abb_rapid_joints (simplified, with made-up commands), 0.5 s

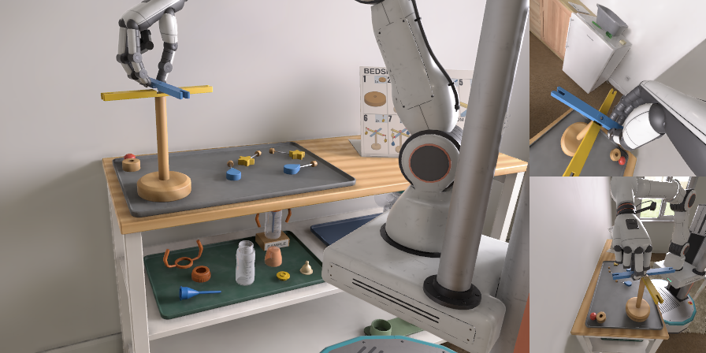R joints -13 19 70 8 90 -96, 648 262 272, -2 1 -100, 21 98 1, 17, tips 21 46 177, 34 84 178, 10 84 178, -15 61 79, -31 59 73. Torso joints 325. Camera -208 819 431, 62 -69 -36, -73 -68 4
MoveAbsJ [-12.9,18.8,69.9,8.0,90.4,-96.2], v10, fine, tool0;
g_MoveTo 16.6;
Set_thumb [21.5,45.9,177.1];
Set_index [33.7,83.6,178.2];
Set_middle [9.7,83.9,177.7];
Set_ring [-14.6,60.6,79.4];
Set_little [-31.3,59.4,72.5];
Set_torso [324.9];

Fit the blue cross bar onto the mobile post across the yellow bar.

MoveAbsJ [-12.9,18.8,71.6,9.0,88.6,-96.5], v30, fine, tool0;
g_MoveTo 2.0;
Set_thumb [25.3,82.9,163.0];
Set_index [30.5,66.0,171.7];
Set_middle [8.2,68.0,169.8];
Set_ring [-14.1,60.4,79.4];
Set_little [-30.6,59.3,72.6];
